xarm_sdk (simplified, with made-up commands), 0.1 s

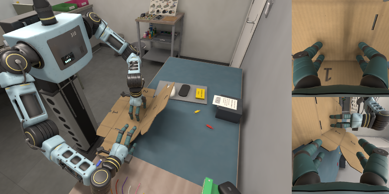R 485 -184 885, -3 98 -22, -1 21 98, 83, tips 19 -50 131, 19 50 131, -19 50 131, -19 -50 131. L 426 15 816, 0 0 -100, -3 100 0, 83, tips 19 50 131, 19 -49 131, -19 -50 131, -19 50 131. Base. Camera 724 -505 1467, -32 67 -67, 92 38 -6
right.set_servo_cartesian([485.0, -184.2, 884.6, 102.4, 0.0, -178.3])
right.set_gripper_position(634)
right.move_thumb(18.7, -50.0, 131.2)
right.move_index(18.6, 49.5, 131.1)
right.move_middle(-18.6, 50.2, 131.1)
right.move_ring(-18.6, -49.9, 130.9)
left.set_servo_cartesian([426.3, 15.0, 816.5, -179.9, -0.1, -178.3])
left.set_gripper_position(631)
left.move_thumb(18.6, 49.6, 131.2)
left.move_index(18.6, -49.5, 131.5)
left.move_middle(-18.6, -50.2, 131.4)
left.move_ring(-18.6, 50.1, 131.2)
base.move(0.0, 0.0, 0.0)

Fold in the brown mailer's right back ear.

right.set_servo_cartesian([453.9, -159.2, 888.9, 102.4, -0.2, -178.3])
right.set_gripper_position(637)
right.move_thumb(18.7, -50.3, 131.3)
right.move_index(18.6, 49.8, 131.1)
right.move_middle(-18.6, 50.0, 130.8)
right.move_ring(-18.6, -50.2, 130.9)
left.set_servo_cartesian([426.2, 15.7, 807.6, -180.0, 0.1, -178.3])
left.set_gripper_position(656)
left.move_thumb(17.9, 50.0, 131.5)
left.move_index(18.6, -52.5, 131.5)
left.move_middle(-18.6, -49.8, 131.0)
left.move_ring(-18.6, 49.6, 130.8)
